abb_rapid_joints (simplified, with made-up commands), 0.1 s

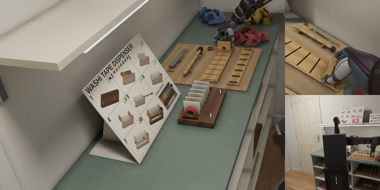R joints 87 90 -114 103 65 -27 50, 439 -419 56, 8 24 -97, 95 -30 0, 39, tips 12 3 105, 13 74 105, 6 37 62, -8 34 56, -18 33 50. Torso joints 662. Base. Camera 530 1129 785, 18 -83 -53, -98 -12 -14
MoveAbsJ [87.4,90.3,-113.6,102.8,65.3,-26.7,50.2], v10, fine, tool0;
g_MoveTo 39.0;
Set_thumb [12.3,3.5,104.9];
Set_index [12.6,73.6,105.3];
Set_middle [5.7,36.6,61.9];
Set_ring [-8.5,34.0,55.6];
Set_little [-17.8,32.9,49.7];
Set_torso [661.8];
Set_base [0.0,0.0,0.0];

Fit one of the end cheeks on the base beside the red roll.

g_MoveTo 23.3;
Set_thumb [12.8,11.6,105.4];
Set_index [13.1,62.8,105.3];
Set_middle [5.7,36.6,60.4];
Set_ring [-8.5,34.0,53.6];
Set_little [-18.0,33.3,49.3];
